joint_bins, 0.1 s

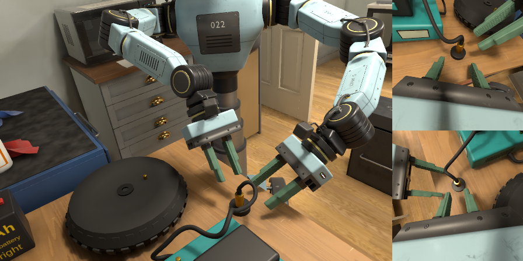R joints 98 6 -113 65 -90 40 -151, 629 49 967, 48 35 -81, 59 -81 0, 30. L joints 81 30 -100 54 -30 43 -77, 644 121 931, 30 -77 -56, -93 -36 0, 60. Torso joints 280. Camera 1097 93 1356, -84 -18 -51, -14 98 -11

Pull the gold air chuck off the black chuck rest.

127 127 128 126 129 128 127 70 128 128 128 128 128 128 128 140 128
